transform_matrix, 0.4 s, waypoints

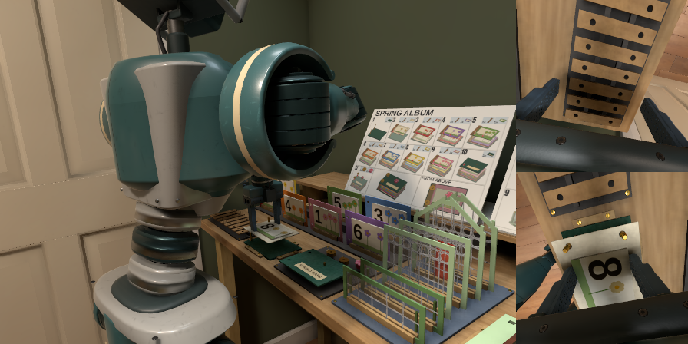R 357 154 59, 0 0 -100, 97 -25 0, 71. L 417 383 63, 0 1 -100, -97 24 0, 110. Base. Camera -300 -516 409, 68 71 -20, 71 -70 -7
right matrix: 0.246 0.969 0.003 0.357 0.969 -0.246 -0.004 0.154 -0.003 0.004 -1.000 0.059; gripper: 0.071
left matrix: -0.242 -0.970 -0.001 0.417 -0.970 0.242 0.007 0.383 -0.006 0.003 -1.000 0.063; gripper: 0.110
base: 0.000 0.000 0.000

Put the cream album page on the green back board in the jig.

right matrix: 0.238 0.971 0.002 0.357 0.971 -0.238 -0.013 0.154 -0.012 0.005 -1.000 0.019; gripper: 0.061
